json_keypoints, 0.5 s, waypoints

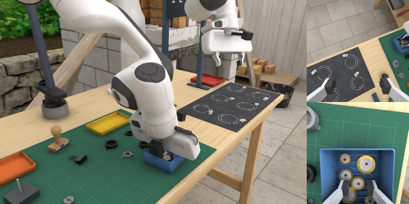R 518 103 22, -6 30 -95, 98 19 -1, 30. L 488 449 222, 39 -22 -89, -32 -94 10, 80. Camera 933 -353 453, -66 63 -40, 69 72 0
{"right": {"points": [525.5, 66.9, 135.7, 493.2, 98.5, 21.8, 542.3, 108.0, 21.5]}, "left": {"points": [440.9, 475.7, 329.4, 472.3, 401.7, 227.2, 503.9, 496.1, 217.6]}}

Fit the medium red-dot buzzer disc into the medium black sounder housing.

{"right": {"points": [525.9, 66.9, 130.6, 493.6, 98.5, 16.7, 542.7, 108.0, 16.4]}, "left": {"points": [440.8, 475.9, 329.4, 472.3, 401.9, 227.2, 503.9, 496.3, 217.5]}}
